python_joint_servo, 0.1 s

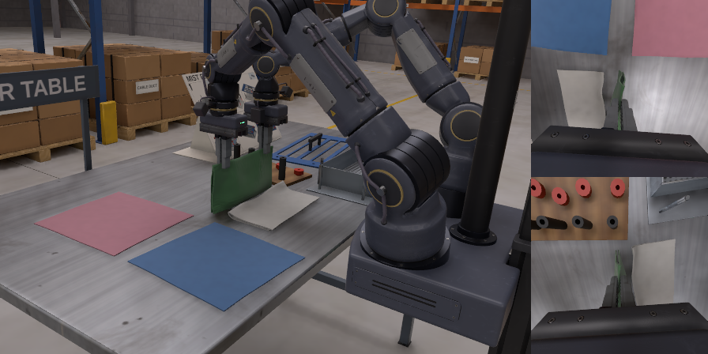R joints -13 46 5 79 -25 66 -58, 534 -88 123, -3 0 -100, -100 3 3, 4. L joints -13 47 7 77 -26 67 -61, 539 81 122, -3 0 -100, 100 -3 -3, 4. Torso joints 540. Base. Camera -175 986 491, 52 -79 -33, -83 -56 5
right.servo_j([-0.234, 0.796, 0.093, 1.376, -0.431, 1.146, -1.020])
right.gripper.move(0.004)
left.servo_j([-0.223, 0.819, 0.126, 1.347, -0.453, 1.161, -1.057])
left.gripper.move(0.004)
torso.move(0.540)
base.move(0.000, 0.000, 0.000)

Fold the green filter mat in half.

right.servo_j([-0.219, 0.848, 0.094, 1.305, -0.425, 1.175, -1.046])
right.gripper.move(0.000)
left.servo_j([-0.212, 0.875, 0.127, 1.266, -0.445, 1.205, -1.085])
left.gripper.move(0.000)
